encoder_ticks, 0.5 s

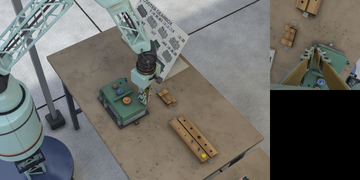R joints 28 38 119 1 23 -133, 616 -311 111, 0 1 -100, -97 -25 0, 8. Torso joints 155. Camera 6 -1146 1547, 33 50 -80, 84 -55 0
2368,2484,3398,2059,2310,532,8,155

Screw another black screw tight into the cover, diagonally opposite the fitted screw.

2368,2484,3399,2059,2308,752,0,154
